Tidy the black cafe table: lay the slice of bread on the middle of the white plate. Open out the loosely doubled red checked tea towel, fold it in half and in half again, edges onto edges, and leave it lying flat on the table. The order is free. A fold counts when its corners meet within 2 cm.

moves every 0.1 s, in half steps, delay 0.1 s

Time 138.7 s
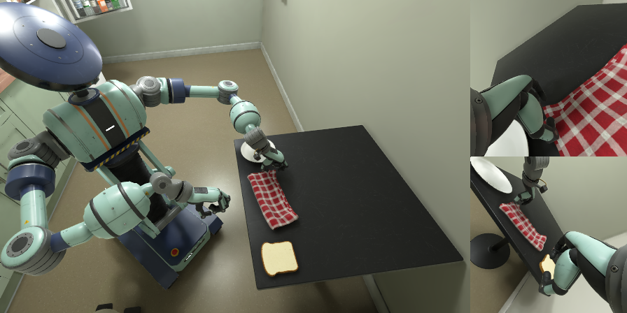C548 R476672338524593471593486534018t517524607i517570608m506544575r490540566e372632298 L533705406490599492401489489024t516480607i517426608m506456574r490459566e480651486

L498510502
hold
hold
L496498500
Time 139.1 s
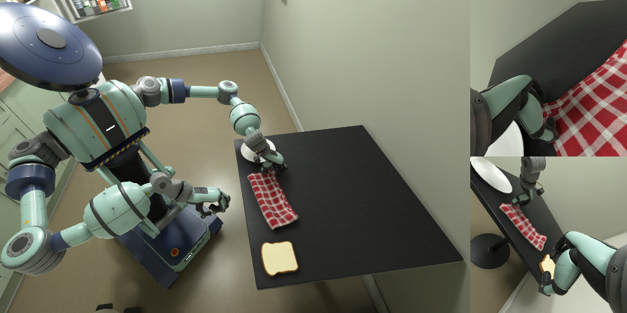C548 R476672338524593471593486534018t517524607i517570608m506544575r490540566e372632298 L533708406490599492401490489024t516480607i517426608m506456574r490459566e480651486

L496500500
L498502496
L499506494498500500500
hold
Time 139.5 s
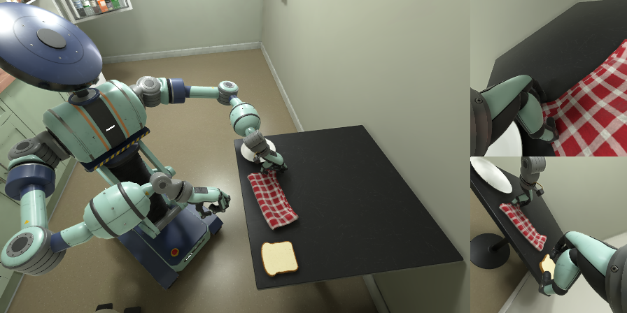C548 R476672338524593471593486534018t517524607i517570608m506544575r490540566e372632298 L533708405490599492401490489024t516480607i517426608m506456574r490459566e480651485

L498502498t500499500i500502500
Lt501496500i501505500
L496498500t501492500i501509500
L494498501t501490500i501510500
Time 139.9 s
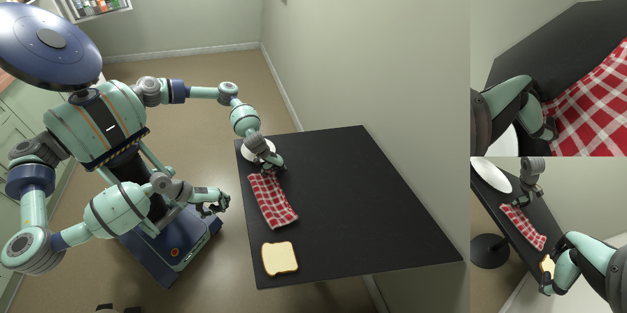C548 R476672338524593471593486534018t517524607i517570608m506544575r490540566e372632298 L533709405490599492401489489020t516478607i517429608m506456574r490459566e480652485

L494498501t501491500i500505500
L494498503500498498500t501493500i501505500
L494498503500498496500t500504499i501502499r500500499
L494498501501500494500t500503499i501506498m500500497r500500497
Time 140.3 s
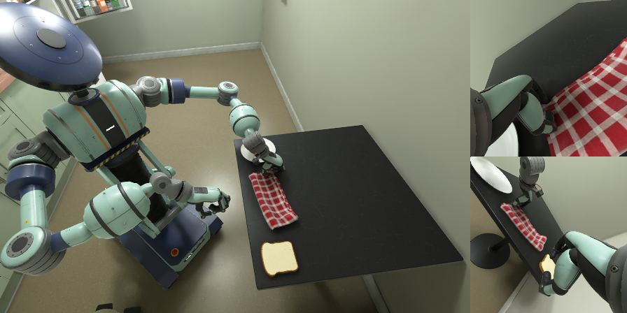C548 R476672338524593471593486534018t517524607i517570608m506544575r490540566e372632298 L532709404491599491401490488007t518468607i518437608m506456574r490459566e480652485

L494498501501500494500t500501499i501506498
L494496501500500496500t500498499m500500497r500500497
L494496503500500496500t500497499i500504499m500500497r500500497
Lt500497499i500503499m500500497r500500497
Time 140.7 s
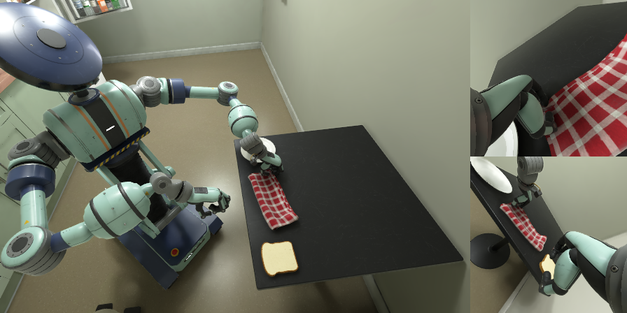C548 R476672338524593471593486534018t517524607i517570608m506544575r490540566e372632298 L531709404495600492401494488005t517470605i519443606m506456571r490459563e479652485

Lt500497500i500503500m500500497r500500497
Lm500500497r500500497
L498498500m500500497
Li500501501m500499498r500499499
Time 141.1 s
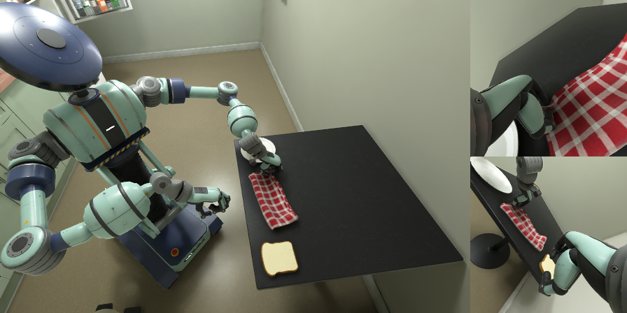C548 R476672338524593471593486534018t517524607i517570608m506544575r490540566e372632298 L531709404496600492401495488001t517467605i519446606m507456567r490459559e479652486

Lt500499500m500500501r500499501
L498496502t500497499i500503499m500500501r500499500
L498492502t501496499i501504498m500500499r500499499
Lr500499498
L498494500t500497499i500504499m500499498r500499498
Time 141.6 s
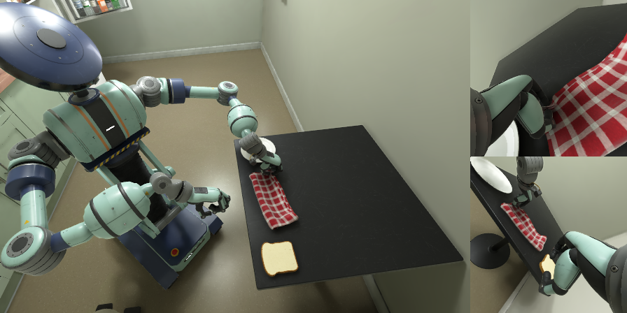C548 R476672338524593471593486534018t517524607i517570608m506544575r490540566e372632298 L531708404496600492401495488000t518465605i519447607m507456566r490458558e479652486

Li500504499m500499498
Lt500497499
Lt500496499i501504498r500500499
Li501505498
